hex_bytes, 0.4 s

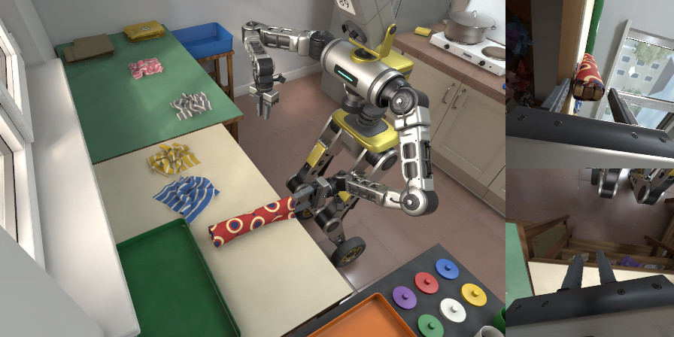R 46 787 1068, 0 100 0, 75 -1 -66, 24. L 153 890 698, -87 0 -49, 0 -100 1, 66. Base. Camera 919, 0 72 70, 100 0 0

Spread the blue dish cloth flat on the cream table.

800800800800800800C798018186E080080080066E800800800
